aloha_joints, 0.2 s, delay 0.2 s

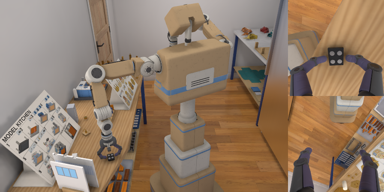R joints 116 10 -101 89 -84 25 79, 391 -120 268, 0 0 -100, 0 100 0, 126, tips 0 -74 146, 0 74 147. L joints 2 100 -126 102 34 0 -16, -106 591 10, 0 0 -100, 15 99 0, 45, tips 0 31 130, 0 -30 131. Torso joints 622. Base. Camera -1125 765 959, 81 -33 -49, -41 -91 -7
[0.034, 1.743, -2.196, 1.772, 0.587, 0.000, -0.272, 0.36, 0.000, 0.031, 0.130, 0.000, -0.030, 0.131, 2.019, 0.170, -1.768, 1.561, -1.459, 0.439, 1.372, 1.00, 0.000, -0.074, 0.146, 0.000, 0.074, 0.147, 0.622, 0.000, 0.000, 0.000]

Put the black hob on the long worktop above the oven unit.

[0.033, 1.744, -2.196, 1.773, 0.586, 0.000, -0.272, 0.14, 0.000, 0.024, 0.129, 0.000, -0.022, 0.129, 2.019, 0.170, -1.768, 1.561, -1.459, 0.439, 1.372, 1.00, 0.000, -0.074, 0.146, 0.000, 0.074, 0.147, 0.622, 0.000, 0.000, 0.000]
